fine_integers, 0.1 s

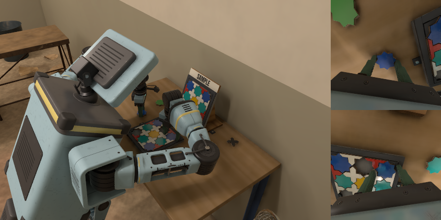R 465 -62 34, 0 1 -100, 37 -93 -1, 60. L 450 192 18, 0 0 -100, -63 -77 0, 52. Base. Camera -75 -806 878, 45 66 -60, 83 -56 0
46500,-6243,3382,-30757,-5874,32,5950,44984,19196,1831,29545,-10558,27,5179,0,0,0

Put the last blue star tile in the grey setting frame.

46501,-6242,4082,-30757,-5880,36,5950,44984,19196,2531,29547,-10555,15,4679,3,-1,0
